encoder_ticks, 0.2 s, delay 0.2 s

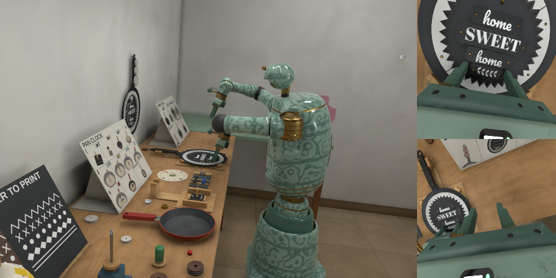R joints 120 72 -92 119 -128 106 19, 504 -346 216, 34 -3 -94, -10 -99 0, 44. L joints 99 -8 -103 92 -142 98 74, 445 -111 27, 30 0 -95, 0 -100 0, 80. Torso joints 224. Base. Camera 308 1622 631, 10 -96 -28, -99 -13 8
3412,2867,1005,3400,590,3258,2262,44,3170,1957,874,3089,431,3160,2890,80,224,0,0,2048

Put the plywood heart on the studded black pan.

3412,2866,1005,3400,590,3258,2263,44,3234,2026,909,3175,468,3187,2859,80,224,0,0,2048
